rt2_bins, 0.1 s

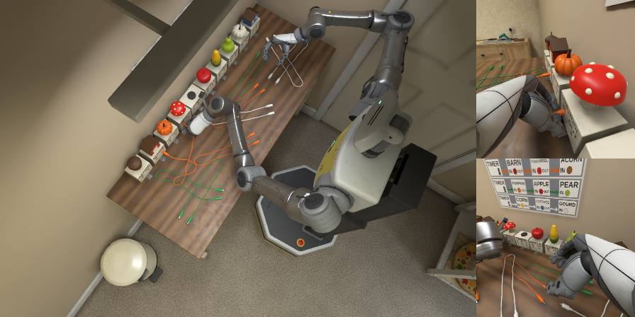R 518 -333 203, 0 54 -84, 100 0 0, 40, tips 14 23 134, 25 79 135, 6 79 135, -11 80 131. L 733 77 32, 54 -1 -84, -1 -100 0, 0, tips 18 -39 122, 19 -60 123, 7 -49 67, -11 -47 60. Base. Camera 302 523 1513, 9 -28 -96, -87 -49 6

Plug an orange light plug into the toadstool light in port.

0 128 128 128 128 128 128 158 128 128 128 128 128 128 128 128 128 128 128 128 128 128 128 128 128 128 255 126 137 131 126 121 132 128 128 128 128 128 129 128 128 128
